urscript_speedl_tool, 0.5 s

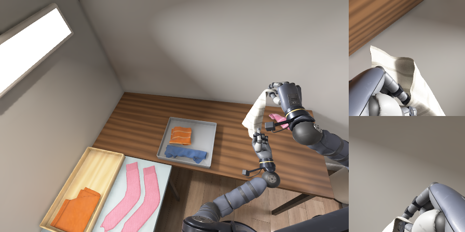R 313 521 499, -9 56 82, 6 -82 57, 0, tips 16 40 124, 16 54 125, 7 45 63, -10 43 56, -22 42 51. L 300 732 447, -1 -79 61, 1 -61 -79, 0, tips 15 -38 125, 17 -52 126, 6 -44 65, -10 -41 58, -21 -40 53. Base. Camera 972, -11 78 61, 99 14 0

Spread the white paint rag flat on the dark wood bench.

speedl(in_tool([-0.052, -0.007, -0.004, 0.02, -0.03, -0.01]), a=5) # right
rq_move(255) # right
set_thumb([0.000, 0.000, 0.000]) # right
set_index([0.000, 0.000, 0.000]) # right
set_middle([0.000, 0.000, 0.000]) # right
set_ring([0.000, 0.000, 0.000]) # right
set_little([0.000, 0.000, 0.000]) # right
speedl(in_tool([0.019, -0.012, 0.011, 0.06, -0.33, -0.35]), a=5) # left
rq_move(255) # left
set_thumb([0.000, 0.000, 0.000]) # left
set_index([0.000, 0.000, 0.000]) # left
set_middle([0.000, -0.001, -0.002]) # left
set_ring([-0.001, -0.004, -0.005]) # left
set_little([-0.001, -0.002, -0.002]) # left
set_base([0.000, 0.000, 0.000])
